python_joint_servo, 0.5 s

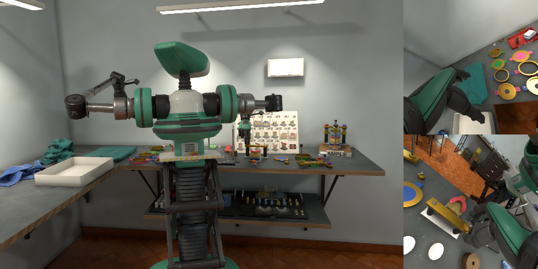R joints 86 74 -90 91 109 -110 -143, 363 -409 111, 1 1 -100, -95 31 -1, 33, tips 15 23 124, 24 71 125, 6 71 125, -10 41 65, -22 39 59. L joints 83 94 -48 130 87 -83 37, 398 333 335, -1 1 -100, -100 -1 0, 96, tips 15 12 123, 21 -106 124, 4 -106 125, -13 -107 122, -28 -104 102. Torso joints 262. Base. Camera -1461 140 523, 97 -14 -19, -15 -99 -3
right.servo_j([1.494, 1.294, -1.562, 1.583, 1.899, -1.921, -2.501])
right.gripper.move(0.033)
right.move_thumb(0.015, 0.023, 0.124)
right.move_index(0.024, 0.071, 0.125)
right.move_middle(0.006, 0.071, 0.125)
right.move_ring(-0.010, 0.041, 0.065)
right.move_little(-0.022, 0.039, 0.059)
left.servo_j([1.452, 1.649, -0.836, 2.262, 1.522, -1.444, 0.641])
left.gripper.move(0.096)
left.move_thumb(0.015, 0.012, 0.123)
left.move_index(0.021, -0.106, 0.124)
left.move_middle(0.004, -0.106, 0.125)
left.move_ring(-0.013, -0.107, 0.122)
left.move_little(-0.028, -0.104, 0.102)
torso.move(0.262)
base.move(0.000, 0.000, 0.000)

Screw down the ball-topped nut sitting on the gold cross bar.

right.servo_j([1.483, 1.270, -1.565, 1.615, 1.811, -1.963, -2.625])
right.gripper.move(0.030)
right.move_thumb(0.015, 0.026, 0.124)
right.move_index(0.024, 0.067, 0.125)
right.move_middle(0.006, 0.068, 0.125)
right.move_ring(-0.010, 0.041, 0.066)
right.move_little(-0.021, 0.039, 0.059)
